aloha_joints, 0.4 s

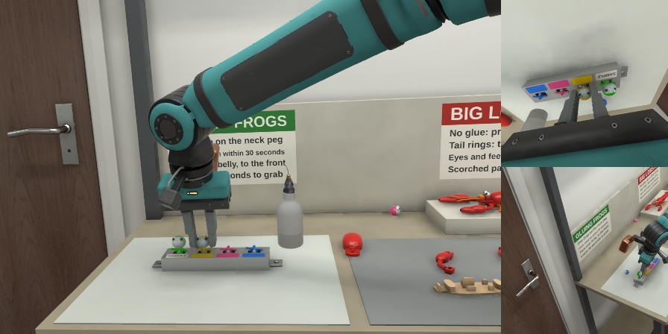R joints -43 -1 114 -16 61 69, 528 360 852, 26 -10 -96, 32 95 -1, 23. Camera -199 451 1122, 95 -24 -20, -25 -97 -5
[-0.749, -0.022, 1.983, -0.286, 1.066, 1.200, 0.21]

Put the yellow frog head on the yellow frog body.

[-0.749, -0.026, 1.979, -0.286, 1.073, 1.198, 0.15]
